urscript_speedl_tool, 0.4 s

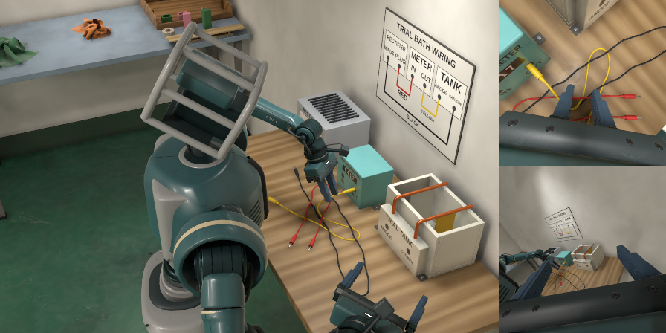R 224 812 756, 52 7 85, 83 16 -53, 110. L 214 1155 1443, 33 92 -21, -54 0 -84, 30. Base. Camera 1250, -1 59 81, 100 2 0

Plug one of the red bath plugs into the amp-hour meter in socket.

speedl(in_tool([0.000, 0.000, 0.000, 0.00, 0.00, 0.00]), a=5) # right
rq_move(0) # right
speedl(in_tool([0.001, 0.047, 0.008, -0.27, 0.00, 0.65]), a=5) # left
rq_move(186) # left
set_base([0.000, 0.000, 0.000])
